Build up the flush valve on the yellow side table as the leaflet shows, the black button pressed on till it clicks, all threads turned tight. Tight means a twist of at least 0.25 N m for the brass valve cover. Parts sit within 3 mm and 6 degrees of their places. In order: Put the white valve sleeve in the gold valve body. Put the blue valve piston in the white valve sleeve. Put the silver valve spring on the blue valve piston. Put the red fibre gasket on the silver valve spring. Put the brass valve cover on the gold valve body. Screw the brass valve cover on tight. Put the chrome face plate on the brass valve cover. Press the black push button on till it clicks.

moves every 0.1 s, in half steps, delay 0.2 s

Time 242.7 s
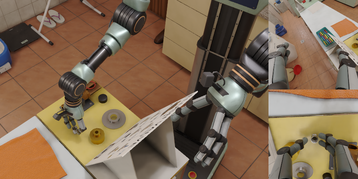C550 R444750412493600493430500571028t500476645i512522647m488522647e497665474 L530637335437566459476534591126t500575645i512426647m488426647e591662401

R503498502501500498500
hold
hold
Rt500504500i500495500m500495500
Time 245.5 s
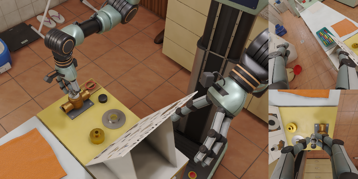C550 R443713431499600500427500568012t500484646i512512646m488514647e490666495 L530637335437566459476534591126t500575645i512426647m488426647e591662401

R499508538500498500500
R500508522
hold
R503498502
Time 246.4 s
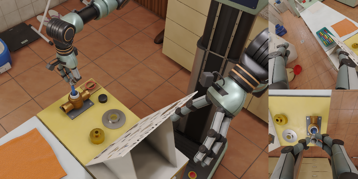C550 R442715445499600500426499567012t500484646i512512646m488514647e487663511 L530637335437566459476534591126t500575645i512426647m488426647e591662401

R502518501
R504526501t500508497i500496499
R503530502
R503532502
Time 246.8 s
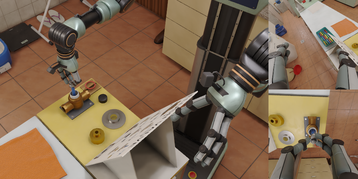C550 R441719445496600503426495567012t500484646i512512646m488514647e489665508 L530637335437566459476534591126t500575645i512426647m488426647e591662401

R502532501499500502500
R502530501
R502530501
R503526499
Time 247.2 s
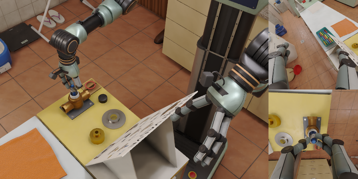C550 R441726445496600503426495567012t500484646i512513647m488514647e492666507 L530637335437566459476534591126t500575645i512426647m488426647e591662401

R503520499
R502512501
hold
hold
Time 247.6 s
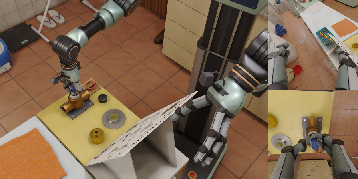C550 R441732445496600503426495567012t500484646i512513647m488514647e493667505 L530637335437566459476534591126t500575645i512426647m488426647e591662401

hold
R503496502t500504499i500497499m500497499
R502494501t500500499i500499500m500499500
Rt500498500i500502500m500502500
R503494502t500497500i500503500m500503500
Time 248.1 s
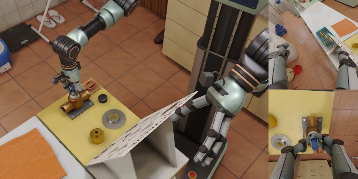C550 R441732445496600503426495567012t500484646i512513647m488514647e494667505 L530637335437566459476534591126t500575645i512426647m488426647e591662401

R511496517497500508500t500497500i500505500m500504500
R519500534493500514500t500493500i500509500m500508500
R527502551491500521500t500486500i500516500m500515500
R533504562488500526500t500482500i500519500m500519500
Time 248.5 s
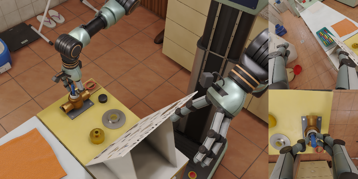C550 R442732447492600502426493567019t500481646i512516647m488517647e494667508 L530637335437566459476534591126t500575645i512426647m488426647e591662401

R538510570486500529500
R541516572486498532500m500508499
R537524565486498532500
R534534558486500529500
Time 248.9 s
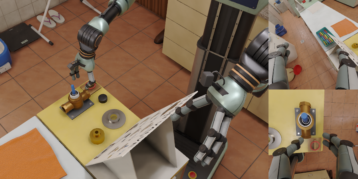C550 R449733460473596493428485568054t500464646i512534647m488535647e503664529 L530637336437566459476534591126t500575645i512426647m488426647e591662401

R524538540488500526500
R517540528490498522500
R510534514494498513500
R507528507497500505500
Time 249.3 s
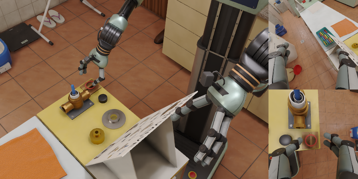C550 R454741471454587484432476569057t500462646i512536647m488536646e517659543 L530637335437566459476534591126t500575645i512426647m488426647e591662401

R503514502498500503500
hold
hold
R502498501
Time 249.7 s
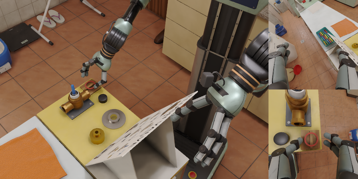C550 R455746472450585482432475569057t500462646i512536647m488536646e523660542 L530637335437566459476534591126t500575645i512426647m488426647e591662401

R500500500501500498500
R500502500504500491500
R498504499508500481500
R497506498508500477500
R497508498508500477500
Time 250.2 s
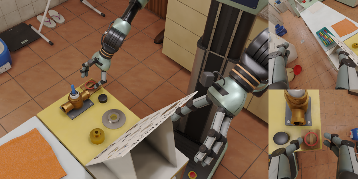C550 R455746472454587483431477569057t500462646i512536647m488536646e521660542 L530637335437566459476534591126t500575645i512426647m488426647e591662401

R498506499508500477500
R498506499508500477500
R500506500508500477500
R500506500509500475500
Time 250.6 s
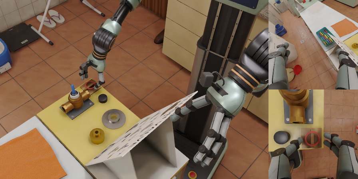C550 R454748471470595489428485568057t500462646i512536647m488536646e513661539 L530637335437566459476534591126t500575645i512426647m488426647e591662401

R498506499510500478500
R498508499510500478500
R498508499508500477500
R498506499507500478500
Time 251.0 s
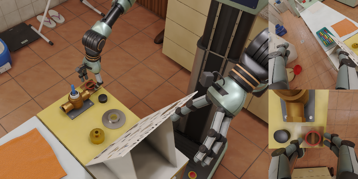C550 R454750471487599496426493567057t500462646i512536647m488536646e506662534 L530637335437566459476534591126t500575645i512426647m488426647e591662401

R500502500504500486500
hold
hold
hold
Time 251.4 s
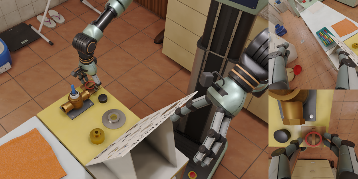C550 R454752471500600500426500567057t500462646i512536647m488536646e501664529 L530637335437566459476534591126t500575645i512426647m488426647e591662401

Rt500505500i500495500m500495501
hold
Rt500505500i500495500m500495500
Rt500506500i500494500m500494500
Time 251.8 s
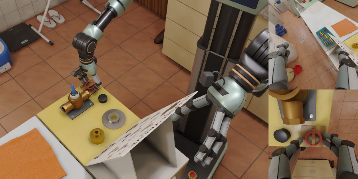C550 R454752471500600500426500567054t500464646i512535647m488535647e501664529 L530637335437566459476534591126t500575645i512426647m488426647e591662401

Rt500506500i500495500
Rt500503499i500497499m500497499
Rt500502499i500498499m500498499
Rt500503499i500497499m500497499
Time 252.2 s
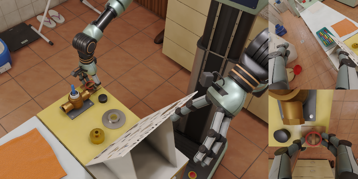C550 R454752471500600500426500567043t500470646i512529647m488529647e501664529 L530637335437566459476534591126t500575645i512426647m488426647e591662401

R502492501
R502478501500498500500
R502462501500496500500
R503450499501492498500
R501436498500490500500
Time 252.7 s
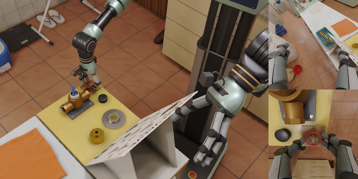C550 R454750471500600500425500566042t500470645i512529646m488529646e500663530 L530637335437566459476534591126t500575645i512426647m488426647e591662401

R499426494500486500500
R496414488500484500500
R493406481500482500500
R487410468500482500500
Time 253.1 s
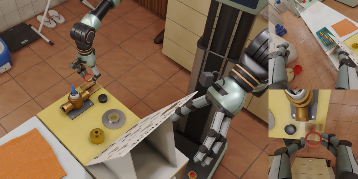C550 R454737471500600500420500560042t500470645i512529646m488529646e496658535 L530637335437566459476534591126t500575645i512426647m488426647e591662401

R478420450501482498500
R467444433501482498500
R462474415500480500500
R466510420500482500500
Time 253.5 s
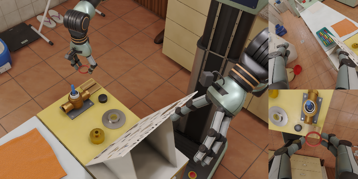C550 R450719464500600500413500549042t500470645i512529646m488529646e487654534 L530637336437566459476534591126t500575645i512426647m488426647e591662401

R473540435500482500500
R485558461501484503500
R497562483501488503500
R503550499499492502500
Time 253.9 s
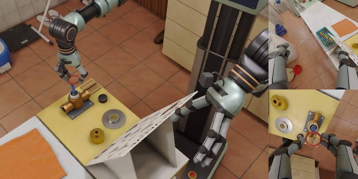C550 R442720447501600500407501537042t500470645i512529646m488529646e488663513 L530637335437566459476534591126t500575645i512426647m488426647e591662401

R502538504
R502524504
R502508501
hold
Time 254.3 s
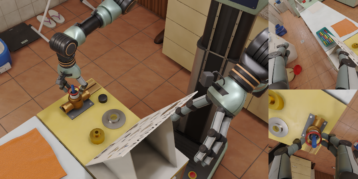C550 R442731445500600500405500530042t500470645i512529646m488529646e492666507 L530637335437566459476534591126t500575645i512426647m488426647e591662401

hold
hold
R503498502
R501502503
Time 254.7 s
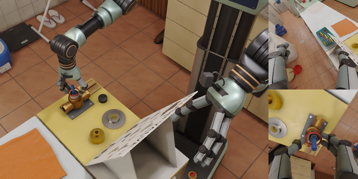C550 R442733445500600500405500531042t500470645i512529646m488529646e492666507 L530637335437566459476534591126t500575645i512426647m488426647e591662401

R502506501
R502506501
R503506499
R503506499
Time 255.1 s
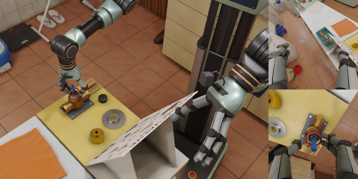C550 R441734445500600500405500531042t500470645i512529646m488529646e492666506 L530637335437566459476534591126t500575645i512426647m488426647e591662401

R502506501
R502506501
R502506501
R502506501
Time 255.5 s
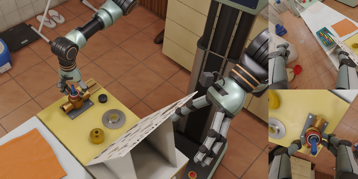C550 R441736445500600500405500531042t500470645i512529646m488529646e492666506 L530637335437566459476534591126t500575645i512426647m488426647e591662401

R502504501
hold
hold
R503498502
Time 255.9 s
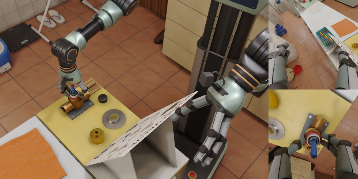C550 R441737445500600500405500531042t500470645i512529646m488529646e493667505 L530637335437566459476534591126t500575645i512426647m488426647e591662401

hold
R502498501t500502500i500499500m500499500
Rt500499500i500499500m500499500
R502496501t500498500i500502500m500502500
R502494501t500497500i500503500m500503500
R502484501499498502500t500496500i500505500m500505500
R503466502494496506500t500493500i500508500m500508500
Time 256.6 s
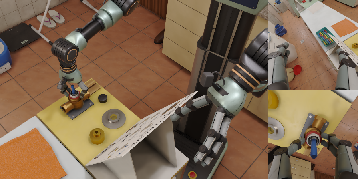C550 R441737445500600500405500531043t500468646i512529647m488529646e493667505 L530637335437566459476534591126t500575645i512426647m488426647e591662401

R506444499487490508500t500490500i500510500m500511500
R513424492483482511500i500509500
R526428471481478514500
R544450443479476517500
